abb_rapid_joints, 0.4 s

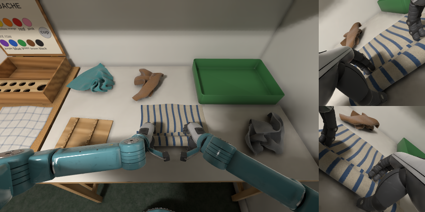R joints 20 34 -54 117 -3 -67 66, 418 -114 19, 11 15 -98, 99 1 11, 54, tips 15 12 124, 21 81 125, 4 81 125. L joints 44 25 -84 110 -3 -77 91, 418 28 19, 11 -15 -98, -99 -1 -11, 55, tips 15 -12 124, 21 -82 125, 4 -82 125. Torso joints 327. Base. Head 0 52. Camera 137 0 596, 62 0 -78, 0 -100 0
T_ROB_R: MoveAbsJ [19.7,34.2,-53.9,117.2,-3.4,-66.8,66.3], vmax, fine, tool0;
T_ROB_R: g_MoveTo 53.8;
T_ROB_R: Set_thumb [15.0,12.4,124.4];
T_ROB_R: Set_index [21.2,81.0,125.5];
T_ROB_R: Set_middle [4.1,81.4,125.4];
T_ROB_L: MoveAbsJ [44.2,25.4,-84.1,109.7,-2.6,-77.4,90.7], vmax, fine, tool0;
T_ROB_L: g_MoveTo 55.1;
T_ROB_L: Set_thumb [14.9,-11.8,124.0];
T_ROB_L: Set_index [21.3,-82.1,125.3];
T_ROB_L: Set_middle [4.2,-81.9,124.7];
Set_torso [327.1];
Set_base [0.0,0.0,0.0];
Set_head [0.0,51.6];

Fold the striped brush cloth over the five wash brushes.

T_ROB_R: MoveAbsJ [20.4,33.9,-53.7,116.3,-1.6,-67.2,65.6], vmax, fine, tool0;
T_ROB_R: g_MoveTo 60.9;
T_ROB_R: Set_thumb [15.0,9.0,124.4];
T_ROB_R: Set_index [21.2,84.7,125.5];
T_ROB_R: Set_middle [4.1,84.7,125.4];
T_ROB_L: MoveAbsJ [44.4,25.2,-83.6,108.9,-0.8,-76.9,90.0], vmax, fine, tool0;
T_ROB_L: g_MoveTo 61.6;
T_ROB_L: Set_thumb [14.8,-8.0,124.4];
T_ROB_L: Set_index [21.2,-84.5,125.3];
T_ROB_L: Set_middle [4.2,-84.9,125.2];
Set_base [0.0,-0.1,0.0];
